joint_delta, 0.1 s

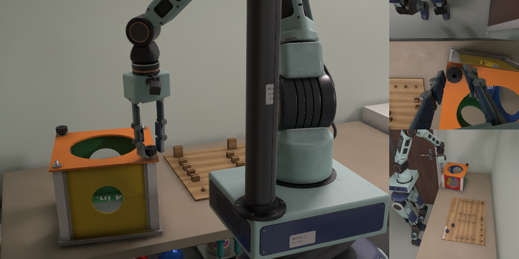R joints 12 22 56 123 -26 47 -136, 346 224 243, 1 0 -100, -26 96 -1, 40. Torso joints 437. Base. Camera -800 486 696, 90 -29 -33, -32 -95 -2

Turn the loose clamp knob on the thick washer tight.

R555535573503444516295460
